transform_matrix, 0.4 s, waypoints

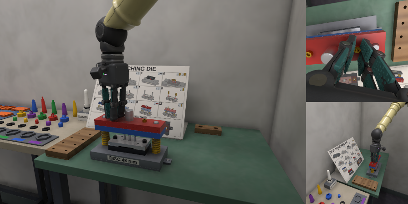R 563 -265 942, -1 1 -100, 60 80 0, 16. Base. Camera 21 -428 1114, 97 8 -24, 8 -100 0
matrix: -0.800 0.599 -0.014 0.563 0.599 0.801 0.010 -0.265 0.017 -0.001 -1.000 0.942; gripper: 0.016
base: 0.000 0.000 0.000

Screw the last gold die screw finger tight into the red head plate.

matrix: -0.795 0.607 -0.015 0.562 0.606 0.795 0.011 -0.264 0.019 -0.001 -1.000 0.948; gripper: 0.017
